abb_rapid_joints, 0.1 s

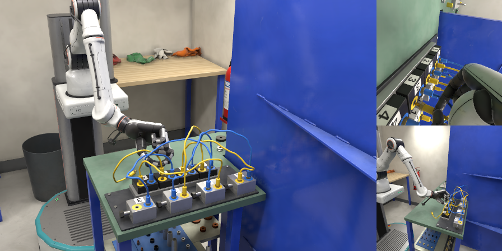R joints 1 40 113 -38 -58 -34, 757 125 113, 88 0 -47, 0 100 0, 0, tips 25 55 156, 26 73 158, 9 64 88, -14 62 79, -32 59 72. Torso joints 590. Base. Camera 1834 -303 787, -82 40 -41, 43 90 2
MoveAbsJ [1.0,40.2,112.9,-38.2,-58.1,-33.7], vmax, fine, tool0;
g_MoveTo 0.0;
Set_thumb [25.5,54.8,156.1];
Set_index [26.5,73.3,157.8];
Set_middle [9.5,64.2,88.2];
Set_ring [-14.3,61.9,78.6];
Set_little [-31.5,59.4,71.5];
Set_torso [589.6];
Set_base [0.0,0.0,0.0];

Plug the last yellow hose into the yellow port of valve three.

MoveAbsJ [1.1,40.2,113.2,-38.0,-58.3,-33.9], vmax, fine, tool0;
Set_thumb [26.5,69.0,148.9];
Set_index [29.5,60.1,149.5];
Set_middle [9.5,64.2,88.5];
Set_ring [-14.5,62.1,78.4];
Set_little [-30.9,59.3,71.5];
Set_base [0.1,0.0,0.0];
